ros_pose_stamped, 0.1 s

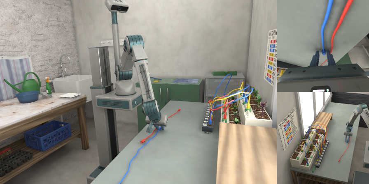R 401 -221 17, -2 65 -76, -100 -3 1, 24. Base. Camera 718 -1151 472, -42 88 -23, 91 42 -6
pose: {position: {x: 0.4008, y: -0.2211, z: 0.0171}, orientation: {x: -0.672, y: 0.656, z: 0.248, w: 0.238}}
gripper: {position: 0.0244}
base: {forward: 0.0000, left: 0.0000, turn_left: 0.000}

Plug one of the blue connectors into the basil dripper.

pose: {position: {x: 0.4008, y: -0.2213, z: 0.0172}, orientation: {x: -0.672, y: 0.656, z: 0.248, w: 0.238}}
gripper: {position: 0.0004}
base: {forward: 0.0000, left: 0.0001, turn_left: 0.000}
